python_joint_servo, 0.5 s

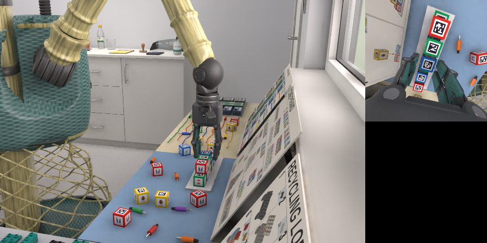R joints 151 19 -43 116 13 -31 -115, 484 -650 767, 0 -1 -100, -85 53 0, 44. Torso joints 431. Base. Camera 111 -1584 1168, 29 91 -29, 95 -30 0
arm.servo_j([2.638, 0.331, -0.755, 2.021, 0.231, -0.543, -2.010])
arm.gripper.move(0.044)
torso.move(0.431)
base.move(0.000, 0.000, 0.000)

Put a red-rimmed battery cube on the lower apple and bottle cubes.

arm.servo_j([2.735, 0.264, -0.800, 2.052, 0.196, -0.625, -2.051])
